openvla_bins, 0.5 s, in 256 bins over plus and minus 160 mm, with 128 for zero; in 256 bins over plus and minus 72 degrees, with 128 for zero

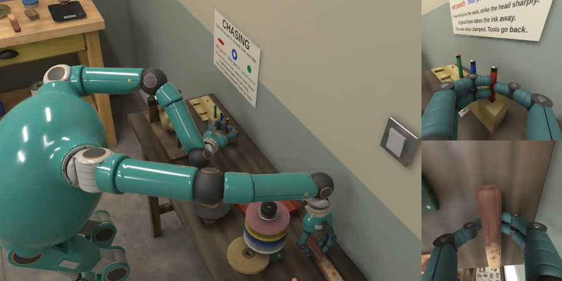R 307 320 1279, 7 86 51, 93 -25 29, 26, tips 0 -23 144, 12 21 146, -12 21 146. L 62 -57 1639, 42 -49 76, 91 26 -33, 2, tips 0 11 129, 12 -7 130, -12 -8 131. Base. Camera 1092, 1 -76 -64

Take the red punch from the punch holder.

139 95 68 126 132 109 23 128 128 128 128 128 128 128 128 128 92 101 91 128 131 129 0 128 128 128 128 128 128 128 128 128 128 128 128
